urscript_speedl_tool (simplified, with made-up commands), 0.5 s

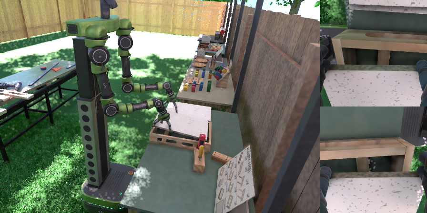R 66 935 1429, -9 99 7, -98 -10 15, 126, tips 0 -75 146, 12 73 146, -12 73 146. L 138 934 1743, -12 99 -6, 95 9 -29, 126, tips 0 75 145, 12 -74 146, -12 -73 146. Base. Camera 1867, 3 46 89, 100 -6 0

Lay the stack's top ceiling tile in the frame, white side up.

right: speedl(in_tool([0.002, -0.018, 0.004, -0.27, -0.02, 0.02]), a=5)
right: rq_move(0)
right: set_thumb([0.000, 0.000, 0.000])
right: set_index([0.000, 0.000, 0.000])
right: set_middle([0.000, 0.001, -0.002])
left: speedl(in_tool([0.003, 0.018, 0.006, 0.27, -0.03, -0.02]), a=5)
left: rq_move(0)
left: set_thumb([0.000, 0.000, 0.000])
left: set_index([0.000, 0.000, 0.000])
left: set_middle([0.000, -0.002, 0.001])
set_base([0.000, 0.000, 0.000])
